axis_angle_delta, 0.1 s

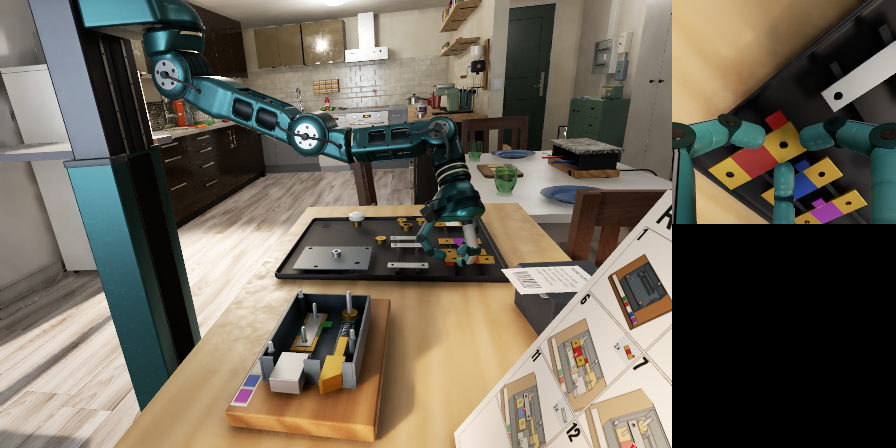R 642 -248 823, 0 0 -100, -22 98 0, 33, tips 0 -26 136, 20 12 136, -21 12 136. Base. Camera 440 -939 1154, -4 94 -33, 100 1 -7

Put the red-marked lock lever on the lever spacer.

position: 0.0 0.0 2.3; gripper: 1.8; thumb: 0.0 0.3 -0.2; index: -0.3 -0.2 -0.2; middle: 0.4 -0.2 -0.2
